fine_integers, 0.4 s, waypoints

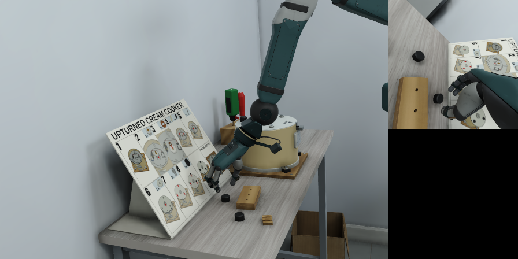R 533 -298 51, -7 -35 -94, 99 -9 -4, 36, tips 15 21 125, 24 72 125, 7 73 125. Base. Camera 1092 635 499, -44 -86 -25, -87 48 -10
53329,-29752,5149,21353,19559,-4264,3640,1491,2126,12461,2388,7233,12528,687,7299,12516,0,0,0

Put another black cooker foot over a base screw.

53604,-29680,1630,21493,19297,-3980,3565,1478,2140,12461,2389,7213,12525,684,7304,12512,2,-1,-2
